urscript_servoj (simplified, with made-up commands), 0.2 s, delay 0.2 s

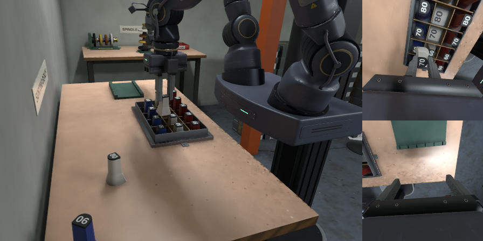R joints 8 6 -20 111 -19 55 -17, 341 -401 182, 0 0 -100, -1 -100 0, 110. L joints -24 43 7 101 -29 51 -30, 421 8 113, 0 0 -100, -99 -15 0, 23. Torso joints 437. Base. Camera 644 700 364, -34 -85 -41, -93 35 5
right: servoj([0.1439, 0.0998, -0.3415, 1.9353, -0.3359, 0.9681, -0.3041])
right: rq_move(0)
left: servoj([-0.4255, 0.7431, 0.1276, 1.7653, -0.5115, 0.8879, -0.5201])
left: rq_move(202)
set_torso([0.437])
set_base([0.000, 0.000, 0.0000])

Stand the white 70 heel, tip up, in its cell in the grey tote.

left: servoj([-0.5226, 0.8170, 0.1698, 1.7653, -0.5364, 0.8630, -0.5042])
left: rq_move(255)
set_base([0.000, 0.000, -0.0001])
